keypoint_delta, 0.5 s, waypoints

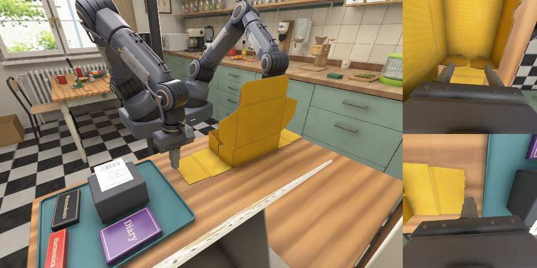R -91 375 482, -5 100 0, -78 -5 -62, 0. L 246 335 683, 0 100 1, -50 0 86, 73. Base. Camera 419, -1 49 87, 100 2 0

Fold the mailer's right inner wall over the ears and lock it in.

R500513499503500503496500497 L499509502503500497498500504 B500500500
